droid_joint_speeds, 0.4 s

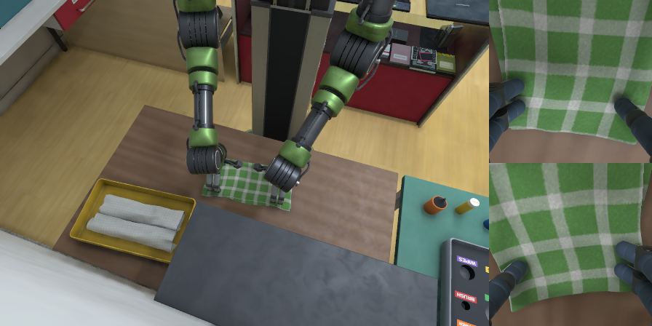R joints -18 6 62 9 -107 13, 374 -111 18, 0 0 -100, 100 8 0, 86, tips 0 -52 146, 12 51 146, -12 51 146. L joints -19 3 65 16 -105 23, 356 94 18, 1 0 -100, -100 -8 -1, 87, tips 0 52 146, 12 -52 146, -12 -52 147. Torso joints 833. Base. Camera 763 120 902, -45 -16 -88, -29 96 -2

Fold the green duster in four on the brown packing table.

[-0.10, 0.08, -0.10, -0.23, -0.01, -0.33, 0.32, 0.000, 0.000, 0.000, 0.000, 0.000, 0.000, 0.000, 0.000, 0.000, -0.03, -0.24, 0.27, 0.26, 0.14, 0.45, 0.37, 0.000, -0.016, 0.000, 0.000, 0.011, -0.001, 0.000, 0.007, -0.001, 0.000, 0.000, 0.000, 0.000]
